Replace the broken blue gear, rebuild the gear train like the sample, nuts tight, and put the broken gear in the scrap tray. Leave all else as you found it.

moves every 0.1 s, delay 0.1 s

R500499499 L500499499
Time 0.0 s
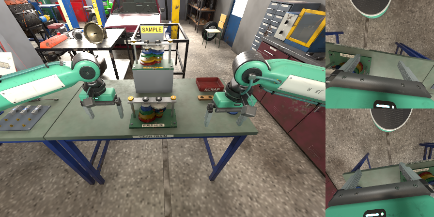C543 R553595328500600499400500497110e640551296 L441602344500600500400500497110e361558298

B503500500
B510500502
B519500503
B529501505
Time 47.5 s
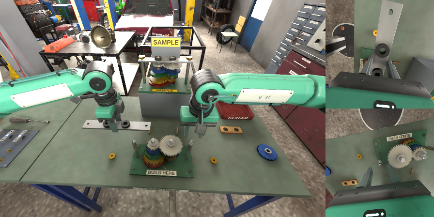C543 R524605322501600500400501504042e619553316 L451604335500600500504500600039e367558303

R457509501500500501500 L455498509e475501471
R468516501 L460497508e479499474
R484523500 L469498506e485499480
R497527499 L478499504e491500487
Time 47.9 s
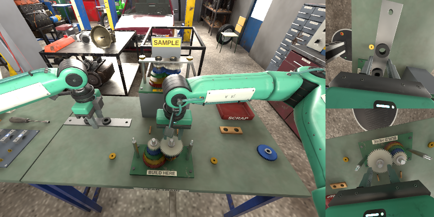C543 R507611323501600500400501504042e601554327 L432604339501600500504500600039e355559290

R502524499 L489498502
R502518499
R501509499 L501498499
hold
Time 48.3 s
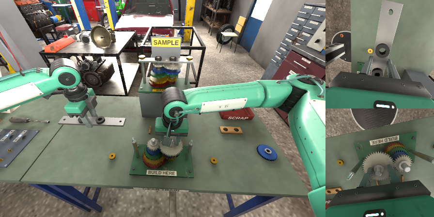C543 R507620323500600500400500504042e599559328 L427604340500600500504500600039e352559286

hold
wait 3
R503500499 L503498499
hold
L503498499
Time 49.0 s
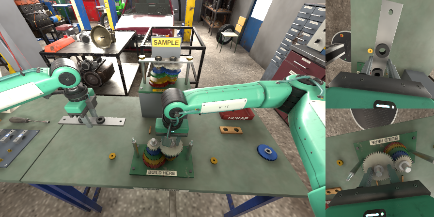C543 R507620323500600500400500504042e600560327 L427604340500600500504500600039e353559286

hold
R501499499
hold
hold
R502499498500500500460
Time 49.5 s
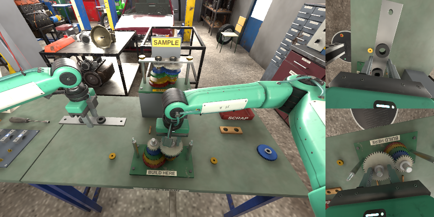C543 R507620323500600500400500504042e600560327 L428604340500600500504500600039e353559286

R502499498500500500460
R501500498500500500461
R501500499
R501499499
R501492499
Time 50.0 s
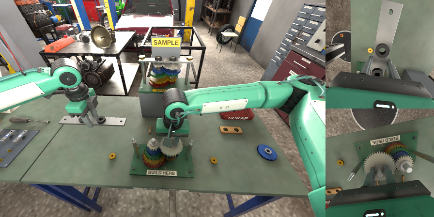C543 R508620323500600500400500504028e600560327 L428604340500600500504500600039e353559286

R501481499
R501470498
R501462498
R508465505 L501498498
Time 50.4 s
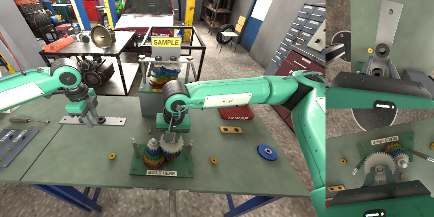C543 R508612322500600500400500504028e600557327 L428604340500600500504500600039e353559286

R518472514
R529482524
R536491531
R538502532
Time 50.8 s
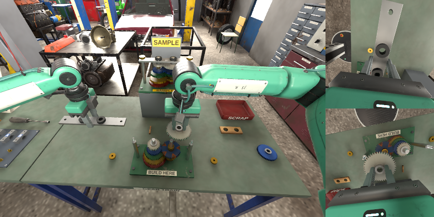C543 R516602331500600499400500504028e607551324 L428604340500600500504500600039e353559286

R537511532
R534520530
R531527526
R527533523
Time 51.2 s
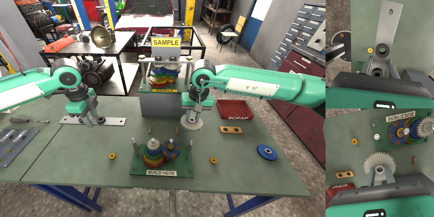C543 R532609344500600499400500504028e619556316 L428604340500600500504500600039e352559286

R524537521e511515492
R523539520
R523539520
R521538518
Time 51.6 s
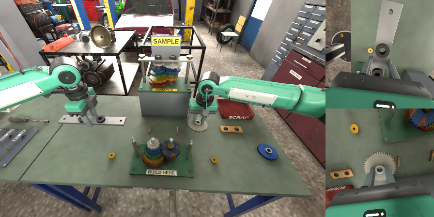C543 R542625354500600499400500504028e625562312 L427603340500600500504500600039e352559286

R519539516
R515536513
R510532508
R505524504
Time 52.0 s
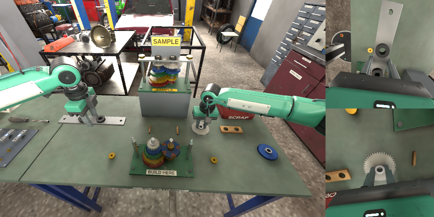C543 R550643361500600499400500504028e626570310 L427603340500600500504500600039e352559286

R501516501
R499508499
hold
hold
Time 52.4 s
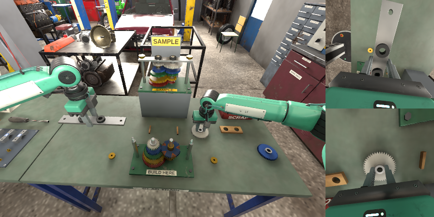C543 R551649362500600500400500504028e626574310 L428603340500600500504500600039e352559286

hold
R500501498500500500514
hold
hold
R500499499
